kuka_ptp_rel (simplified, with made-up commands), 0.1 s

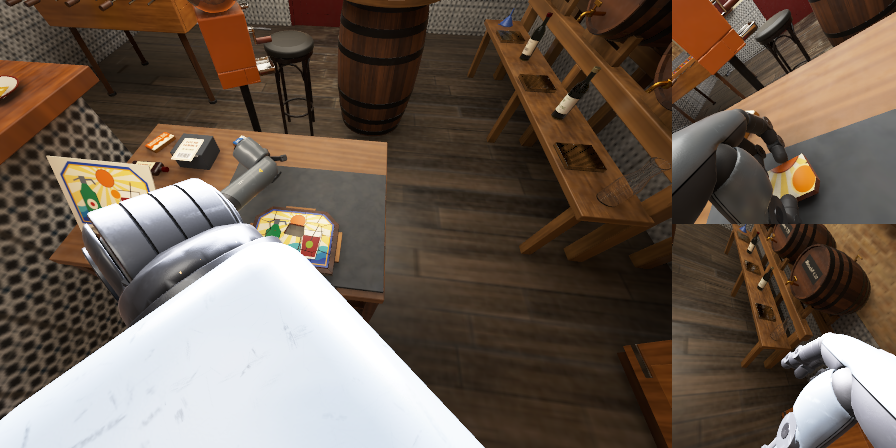R joints 71 78 -31 97 -101 92 -147, 560 -232 1346, 0 0 -100, 100 0 0, 96, tips 17 -13 122, 29 106 123, 6 107 125, -18 107 121. L joints -17 39 15 80 13 -48 53, 358 701 841, 3 3 -100, -48 -88 -4, 20, tips 17 -21 108, 26 -70 109, 6 -44 72, -13 -40 64. Torso joints 772. Base. Head 47 57. Camera 97 51 1513, 37 40 -84, 73 -68 0

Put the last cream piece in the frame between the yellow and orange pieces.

L: PTP_REL {A1 -0.12, A2 0.04, A3 0.08, A4 0.28, A5 0.06, A6 -0.18, A7 0.00}
L: GRIP(5.1)
